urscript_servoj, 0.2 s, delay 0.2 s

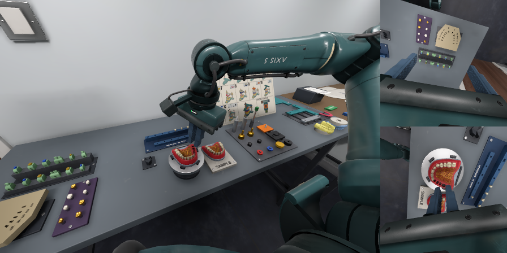R joints 130 48 -107 124 -65 82 -44, 357 -153 106, 11 7 -99, 89 44 13, 11. L joints -15 139 41 95 139 -98 34, 380 269 257, 0 0 -100, 0 100 0, 110. Torso joints 261. Base. Head -23 35. Camera 110 -34 346, 75 -32 -57, -39 -92 0
servoj([2.2720, 0.8364, -1.8593, 2.1667, -1.1398, 1.4308, -0.7690]) # right
rq_move(230) # right
servoj([-0.2660, 2.4272, 0.7140, 1.6634, 2.4238, -1.7174, 0.5942]) # left
rq_move(0) # left
set_torso([0.261])
set_base([0.000, 0.000, 0.0000])
set_head([-0.4001, 0.6112])

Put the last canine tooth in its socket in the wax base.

servoj([2.1763, 0.7597, -1.9837, 1.8288, -1.1637, 1.4494, -0.7459]) # right
servoj([-0.2664, 2.4279, 0.7142, 1.6614, 2.4243, -1.7184, 0.5933]) # left
